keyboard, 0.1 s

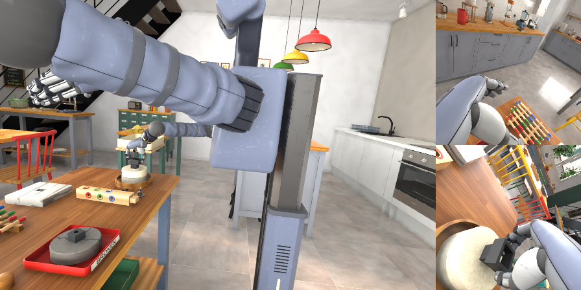R -388 315 1063, -7 92 39, -99 -10 7, 40, tips 15 18 124, 24 73 125, 7 73 125, -10 42 56, -22 41 51. L -365 5 530, -72 58 37, 46 0 89, 96, tips 15 12 123, 21 -106 124, 4 -106 125, -13 -107 122, -28 -104 102. Base. Camera 436, 1 19 98, 100 -8 0

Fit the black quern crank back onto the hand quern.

R> s1 x15
